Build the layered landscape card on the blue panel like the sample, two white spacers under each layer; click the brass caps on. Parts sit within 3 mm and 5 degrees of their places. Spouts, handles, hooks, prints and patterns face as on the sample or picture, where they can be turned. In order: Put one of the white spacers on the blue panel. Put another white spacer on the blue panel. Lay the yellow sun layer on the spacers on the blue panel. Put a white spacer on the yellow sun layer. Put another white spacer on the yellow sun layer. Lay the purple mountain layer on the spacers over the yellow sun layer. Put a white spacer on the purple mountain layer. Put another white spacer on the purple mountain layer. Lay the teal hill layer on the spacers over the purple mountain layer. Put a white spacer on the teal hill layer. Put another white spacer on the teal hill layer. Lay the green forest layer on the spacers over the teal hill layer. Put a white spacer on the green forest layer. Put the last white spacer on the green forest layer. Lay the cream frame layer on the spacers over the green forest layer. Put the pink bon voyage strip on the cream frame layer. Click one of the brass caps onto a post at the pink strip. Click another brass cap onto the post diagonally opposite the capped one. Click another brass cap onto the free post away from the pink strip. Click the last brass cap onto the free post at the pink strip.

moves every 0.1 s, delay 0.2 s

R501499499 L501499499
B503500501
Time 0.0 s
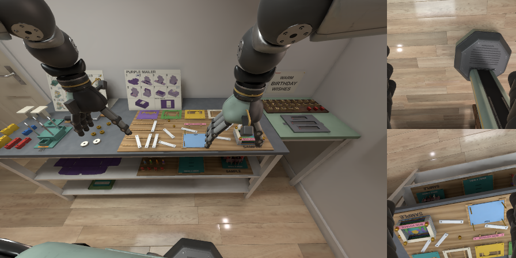C543 R531570313500600499401500511126t500425645i523574647m500574647r477574647e595488273 L428573328500600500599500490126t500576645i523426647m500426647r477426647e388491264

B510500503
B520499506
B530498508
B538498511
B545498513
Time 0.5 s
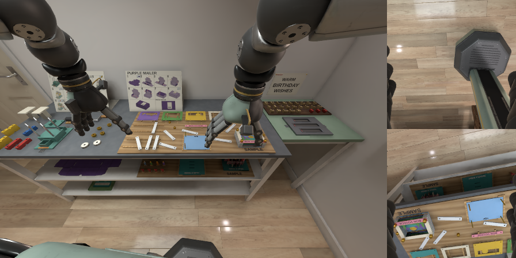C543 R531570314500600500401500511126t500425645i523574647m500574647r477574647e595488275 L428573329500600501599500490126t500576645i523426647m500426647r477426647e389491266

B550498514
B554499515
B556499516
B556498516
L500499498 B554498516
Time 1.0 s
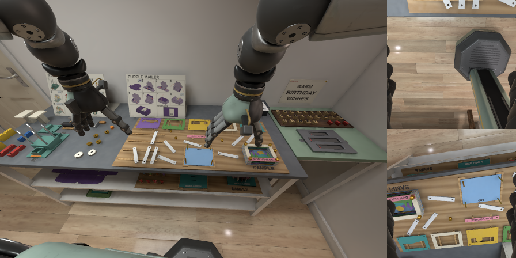C543 R531570313500600499401500511126t500425645i523574647m500574647r477574647e594488274 L428573328500600500599500490126t500576645i523426647m500426647r477426647e388491264

B549498514
B543498512
B537498511
B528499508
B519500505
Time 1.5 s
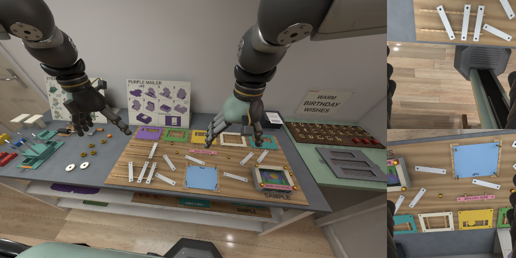C543 R531570313500600499401500511126t500425645i523574647m500574647r477574647e594488270 L428573327500600500599500490126t500576645i523426647m500426647r477426647e388491261

B509500503
hold
hold
hold
hold
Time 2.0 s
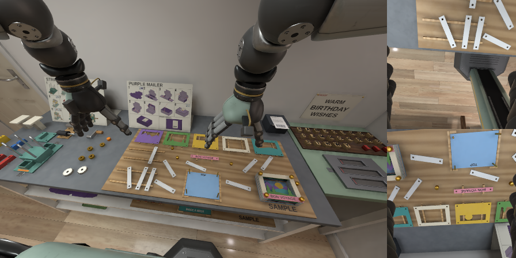C543 R531570312500600499401500511126t500425645i523574647m500574647r477574647e595488273 L428573327500600500599500490126t500576645i523426647m500426647r477426647e388491263

hold
hold
hold
hold
R501499498
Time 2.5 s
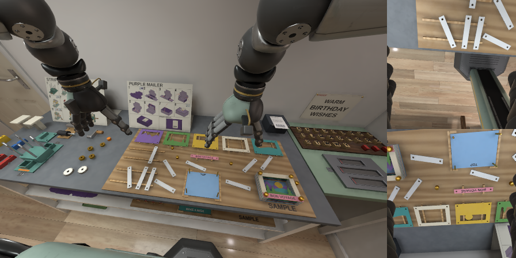C543 R531570313500600499401500511126t500425645i523574647m500574647r477574647e595488273 L428573328500600500599500490126t500576645i523426647m500426647r477426647e388491263

L500499499
L498499500500499500500
L495499499501498500500
L493498498501497499500
L490497497501495499500e495501492
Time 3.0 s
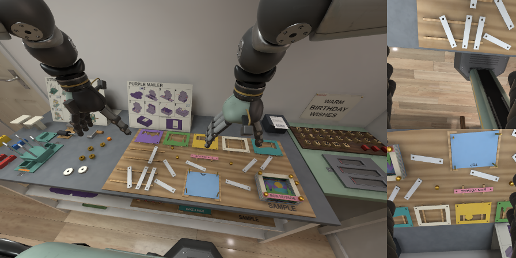C543 R531570313500600499401500511126t500425645i523574647m500574647r477574647e595488273 L427573328500600501600500491126t500576645i523426647m500426647r477426647e387491263

L488498496502494499500e495501490
L486498496502494499500e493503489
L484499496502494498500e492505488
L483499495502493498500e491506487
L481500494502491498500e490507486
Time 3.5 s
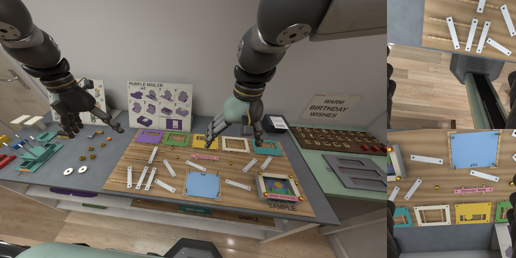C543 R531570313500600499401500511126t500425645i523574647m500574647r477574647e595488274 L419572327503600504600497502126t500576645i523426647m500426647r477426647e383493256

L480501493502491497500e488509485
L481502493502491497500e488511484
L481504492502490496500e487513484
L481506491501490495500e486515483
L482508491501491495500e486517484
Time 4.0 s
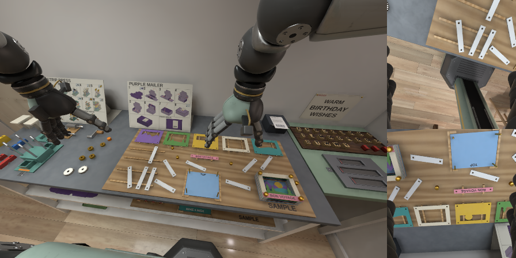C543 R531570313500600499401500511126t500425645i523574647m500574647r477574647e595488274 L409574324509599508598490519126t500576645i523426647m500426647r477426647e376500247

L485510491501491495500e486519485
L487512491501490494500e486522485
L489514491501491493500
L492516492500492493500
L496518493499493493500
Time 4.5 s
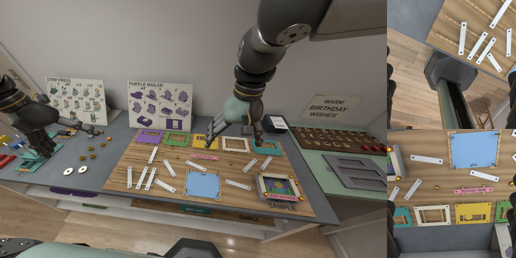C543 R531570313500600499401500511126t500425645i523574647m500574647r477574647e595488274 L401580320518598512592479534126t500576645i523426647m500426647r477426647e369509239

L500520494499494493500e488527495
L504520495499494493500e487532498
L507520496498496493500e488532501
L511521497498497493500e490531504
L515521499498498493500e492530508
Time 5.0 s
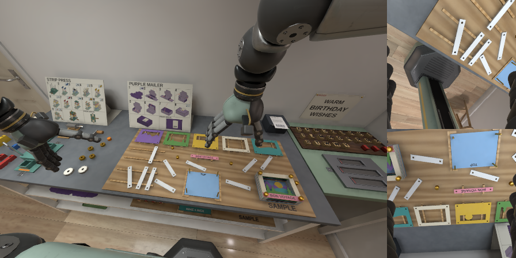C543 R531570313500600499401500511126t500425645i523574647m500574647r477574647e595488274 L401592317531594513582466546126t500576645i523426647m500426647r477426647e361527235

L518520500498499493500e494529511
L520519501497500494500e495527515
L522517502497501495500e496526518
L524515503498502496500e497525519
L525513503498503497500e498522521
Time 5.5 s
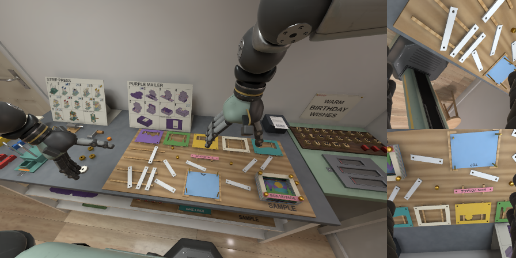C543 R531570313500600499401500511126t500425645i523574647m500574647r477574647e595488274 L411603318542590509577459549126t500576645i523426647m500426647r477426647e358543240

L525512502498504498500e501516523
L525511502498504500500e502512525
L524509503498504501500e503508526
L521507502498504501500
L520506501498505502500
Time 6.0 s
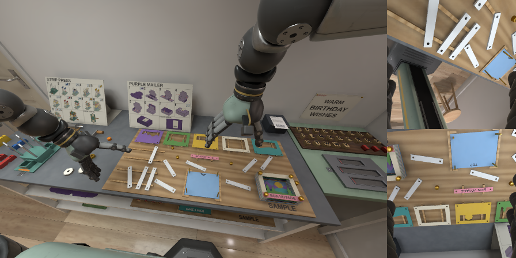C543 R531570313500600499401500511126t500425645i523574647m500574647r477574647e595488273 L424610320545589502579459545126t500576645i523426647m500426647r477426647e358551253

L517505501499505504500e505502525
Re499500502 L515504502499504505500e506495524
L512503502500504506500e507491521
L510501502500504507500e507488522
L508500502500504508500e509486523
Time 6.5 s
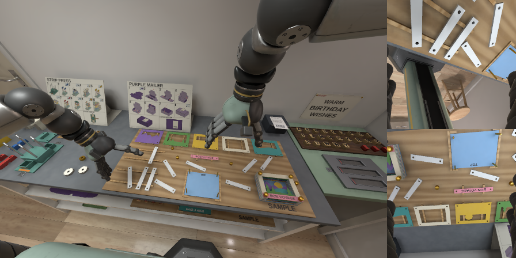C543 R531571313500600499401500511126t500425645i523574647m500574647r477574647e595488274 L432614321539592497585465540126t500576645i523426647m500426647r477426647e361551264

L504500501500503508500e509485519
L501500501501503508500e507486515
L499498501501502508500e507484513
L497498501501501508500
L495497502501501508500e506485510
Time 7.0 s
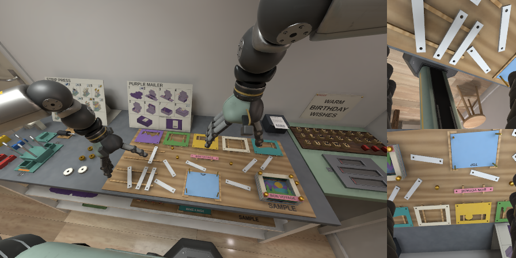C543 R531570313500600499401500511126t500425645i523574647m500574647r477574647e595488273 L433614322524597495592479534126t500576645i523426647m500426647r477426647e364543273

L494497502501501507500e507483508
L494496502502500507500e506484506
L493497501502499507500e506486505
L493496501501500506500e505486504
L493496501501500505500e506488504
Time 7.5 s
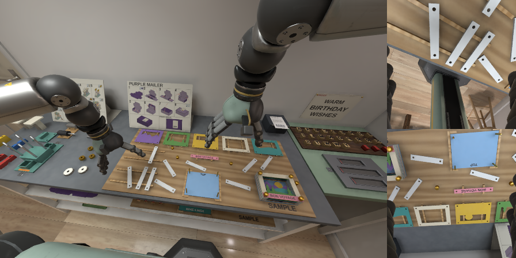C543 R531570313500600499401500511126t500425645i523574647m500574647r477574647e595488273 L430613324512599497594490533126t500576645i523426647m500426647r477426647e367536276

L494496501501499505500e505490504
L494496500501499505500e504491503
L495497500501500504500e503491501
L497497500501500502500e503493501
L498497499501500502500e502495501
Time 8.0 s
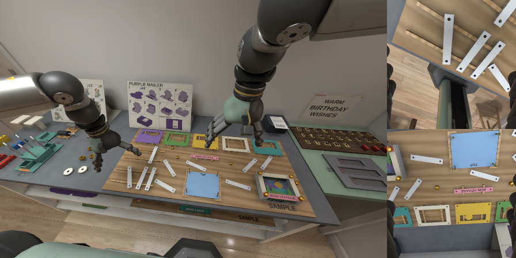C543 R531570313500600499401500511126t500425645i523574647m500574647r477574647e595488273 L425611325502600499594499534126t500576645i523426647m500426647r477426647e369529278

hold
L500499499
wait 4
L502499498
L502498497
hold
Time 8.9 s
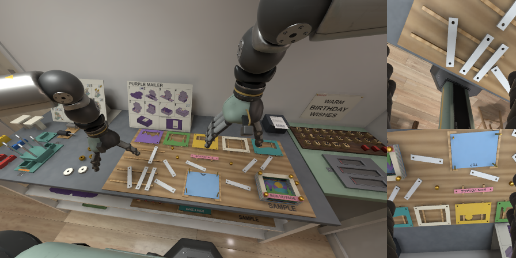C543 R531570313500600499401500511126t500425645i523574647m500574647r477574647e595488273 L424611325500600500594500534126t500576645i523426647m500426647r477426647e370528277

hold
hold
R497506502t500503500i500497500m500497500r500497500 L501503499t500497500i500503500m500503500r500503500
R494514506500499500500t500506500i500494500m500494500r500494500 L501508499t500493500i500507500m500507500r500507500
R490521509500496500500t500509500i500491500m500491500r500491500 L500513500t500491500i500509500m500509500r500509500
